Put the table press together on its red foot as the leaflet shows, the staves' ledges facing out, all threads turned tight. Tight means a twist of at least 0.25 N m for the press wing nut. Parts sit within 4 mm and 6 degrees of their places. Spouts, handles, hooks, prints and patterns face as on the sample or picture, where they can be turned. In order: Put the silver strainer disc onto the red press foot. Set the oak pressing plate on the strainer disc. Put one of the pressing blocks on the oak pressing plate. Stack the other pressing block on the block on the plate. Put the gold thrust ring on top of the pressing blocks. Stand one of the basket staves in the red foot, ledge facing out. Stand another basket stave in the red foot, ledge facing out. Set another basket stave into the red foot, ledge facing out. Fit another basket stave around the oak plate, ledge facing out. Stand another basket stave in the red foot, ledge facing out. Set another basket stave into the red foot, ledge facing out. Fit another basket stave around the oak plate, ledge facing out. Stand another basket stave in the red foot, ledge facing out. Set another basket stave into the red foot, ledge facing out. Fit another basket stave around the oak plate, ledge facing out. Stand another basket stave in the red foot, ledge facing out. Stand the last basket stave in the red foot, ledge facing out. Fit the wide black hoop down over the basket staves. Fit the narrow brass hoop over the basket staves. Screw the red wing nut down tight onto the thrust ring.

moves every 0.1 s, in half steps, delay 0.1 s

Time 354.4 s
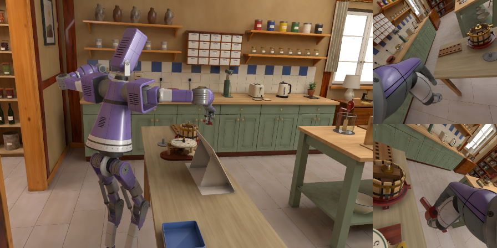C516 R543633748500600500550500586015t515525624i515566626m506544563r490542556e523571653 L359601807500600500430500429013t515473624i515433626m506457574r490460566e291573740

B502518552
B502514543
B501511535
B501508525
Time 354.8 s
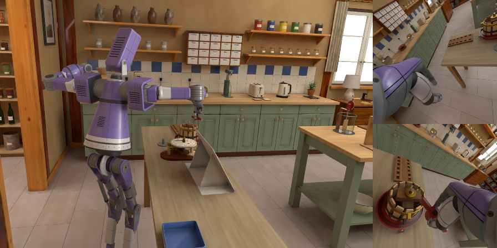C516 R524633773500600500536500593015t515525624i515566626m506544563r490542556e519571676 L333601803500600500442500419013t515473624i515433626m506457574r490460566e277573726

B501505515
hold
hold
hold
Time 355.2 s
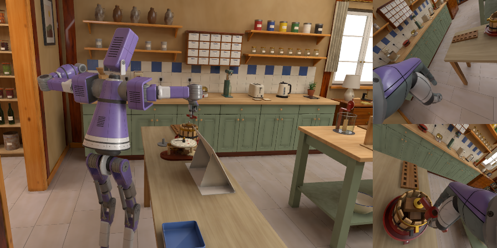C516 R517633781500600500531500595015t515525624i515566626m506544563r490542556e517571684 L325601801500600500446500416013t515473624i515433626m506457574r490460566e272573721

hold
hold
hold
R494500508500504500500
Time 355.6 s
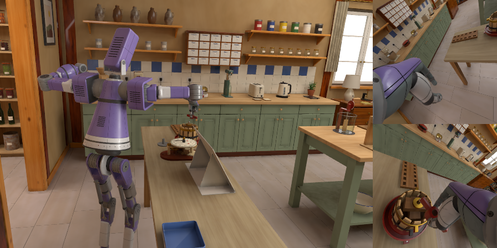C516 R518633780500600500532500595015t515525624i515566626m506544563r490542556e517571683 L326601801500600500446500416013t515473624i515433626m506457574r490460566e273573721

R488504518500510500500
R484512538500518500500
R482518553500524500500
R483518563500528500500
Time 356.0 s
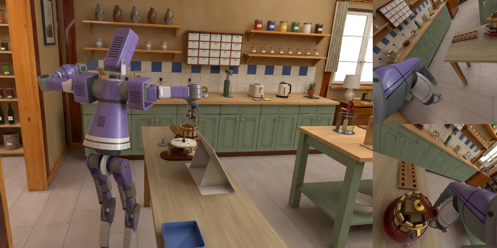C516 R516634784500600500538500592015t515525624i515566626m506544563r490542556e516571688 L326601801500600500446500416013t515473624i515433626m506457574r490460566e273573721

R484516563500526500500
R490520538499516498500
R496524514
R500518500502502499500
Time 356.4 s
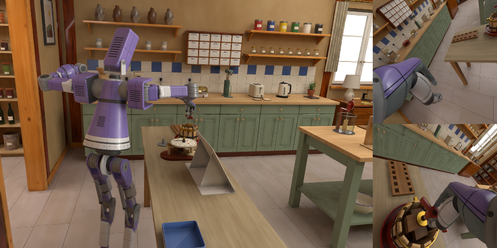C516 R513638796500600499553501585015t515525624i515566626m506544563r490542556e512573702 L326601801500600500446500416013t515473624i515433626m506457574r490460566e273573721

hold
hold
hold
R501500502
R501504502500502500500
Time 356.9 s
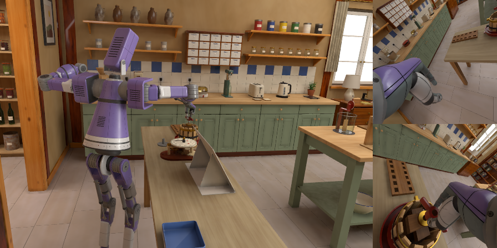C516 R513641796500600500554500584015t515525624i515566626m506544563r490542556e512574703 L326601801500600500446500416013t515473624i515433626m506457574r490460566e273573721

R501508502502502499500
R501510502502502499500
R501512502
R500512500
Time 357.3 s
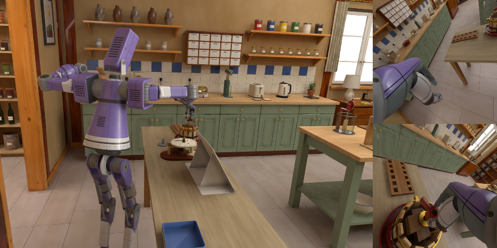C516 R513643796500600501555499584015t515525624i515566626m506544563r490542556e512575703 L326601801500600500446500416013t515473624i515433626m506457574r490460566e273573721

R500510500
R500498500
R500498500
hold
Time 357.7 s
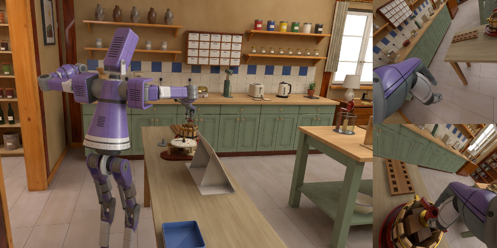C516 R513644797500600501555499584015t515525624i515566626m506544563r490542556e511576703 L326601801500600500446500416013t515473624i515433626m506457574r490460566e273573721

hold
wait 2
R500500500500504500500
R500500500500534500500
R502500499500574500500
